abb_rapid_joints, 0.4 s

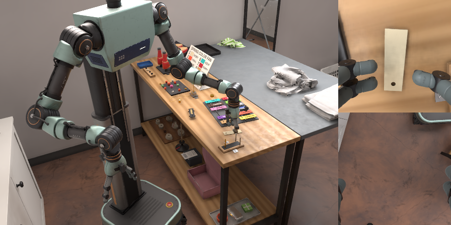R joints -15 39 112 38 -92 -76, 347 -385 146, 0 0 -100, 0 100 0, 126, tips 0 -75 146, 12 74 147, -12 74 147. L joints 9 15 71 14 -81 131, 455 352 28, 0 1 -100, 71 -70 -1, 40, tips 0 30 130, 12 -28 130, -12 -28 130. Torso joints 892. Base. Camera 1056 -906 976, -55 66 -51, 79 60 -7
T_ROB_R: MoveAbsJ [-15.2,39.3,111.7,37.8,-91.9,-76.4], vmax, fine, tool0;
T_ROB_R: g_MoveTo 126.1;
T_ROB_R: Set_thumb [0.0,-74.9,145.6];
T_ROB_R: Set_index [11.5,73.7,146.7];
T_ROB_R: Set_middle [-11.5,73.7,146.7];
T_ROB_L: MoveAbsJ [9.1,14.7,71.4,14.3,-81.2,130.8], vmax, fine, tool0;
T_ROB_L: g_MoveTo 40.2;
T_ROB_L: Set_thumb [0.0,29.6,130.0];
T_ROB_L: Set_index [11.5,-27.7,130.4];
T_ROB_L: Set_middle [-11.5,-27.8,130.3];
Set_torso [892.1];
Set_base [0.0,0.0,0.0];

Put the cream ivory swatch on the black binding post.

T_ROB_R: MoveAbsJ [-15.1,39.3,111.7,37.7,-91.9,-76.5], vmax, fine, tool0;
T_ROB_R: Set_index [11.5,73.6,146.8];
T_ROB_R: Set_middle [-11.5,73.6,146.8];
T_ROB_L: MoveAbsJ [9.9,14.3,67.7,14.5,-78.4,130.4], vmax, fine, tool0;
T_ROB_L: g_MoveTo 40.1;
T_ROB_L: Set_thumb [0.0,28.7,129.9];
T_ROB_L: Set_index [11.5,-28.4,130.6];
T_ROB_L: Set_middle [-11.5,-28.5,130.6];
